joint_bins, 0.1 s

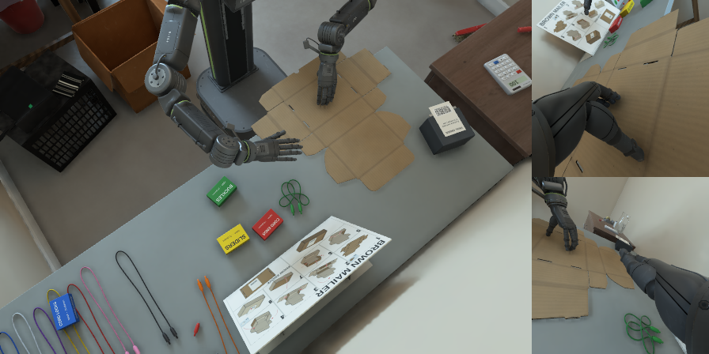R joints 58 53 -48 68 118 -72 -54, 580 -286 884, -3 37 -93, 51 80 30, 23, tips 51 85 63, 23 118 84, 3 123 91, -15 120 84, -33 103 72. L joints 54 34 -72 116 39 -67 38, 466 11 792, 3 -2 -100, -77 64 -4, 81, tips 13 11 103, 18 -89 104, 3 -90 105, -10 -90 102, -24 -88 85. Torso joints 623. Base. Camera 926 -598 1939, -26 21 -94, 60 80 1

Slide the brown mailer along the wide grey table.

128 128 128 128 128 128 128 0 122 123 131 128 122 132 128 108 110 130 101 116 133 103 125 128 128 128 128 128 128 128 255 128 128 128 128 128 128 128 128 128 128 128 128 128 128 128 128 128 128 128
